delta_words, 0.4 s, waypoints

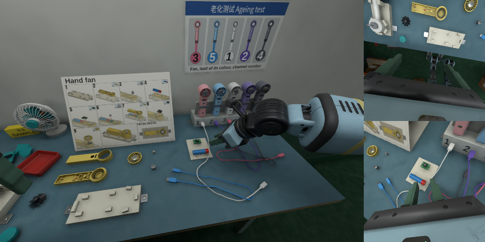R 124 363 352, -46 79 40, 66 0 75, 30. L -321 216 102, 0 100 0, 99 0 10, 110. Base. Camera 451, 0 61 79, 100 0 0

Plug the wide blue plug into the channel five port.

R left 126 down 9 near 102 ccw 26 L up 1 tipaway 0 B500500500
